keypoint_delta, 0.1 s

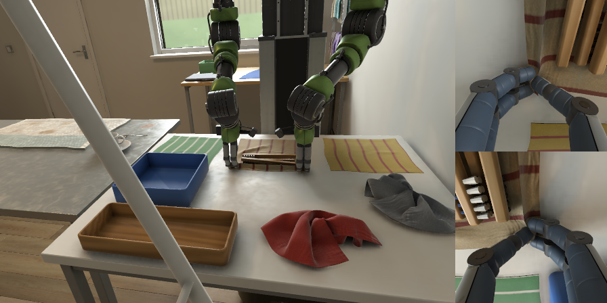R -13 434 842, 0 100 0, -22 0 -98, 0, tips 0 -6 145, 12 5 146, -12 4 146. L 205 435 791, 0 100 0, 23 0 97, 0, tips 0 8 144, 12 -4 146, -12 -3 146. Base. Camera 451, -3 42 91, 100 7 0

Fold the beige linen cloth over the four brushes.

R502493504499500499497498490t500525485i500480490m500481490 L501492505498501493498500493t500476486i500519490m500518490 B500500500
